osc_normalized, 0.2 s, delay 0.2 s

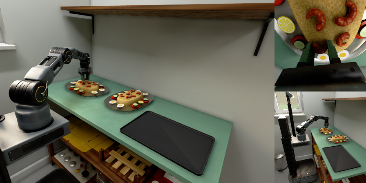R 598 306 64, 0 -1 -100, -100 9 0, 35. Base. Camera -201 -759 495, 78 50 -38, 57 -82 8

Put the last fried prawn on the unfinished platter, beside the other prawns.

[0.001, -0.002, -0.008, 0.000, 0.000, 0.000, 0.00, 0.000, 0.000, 0.000]
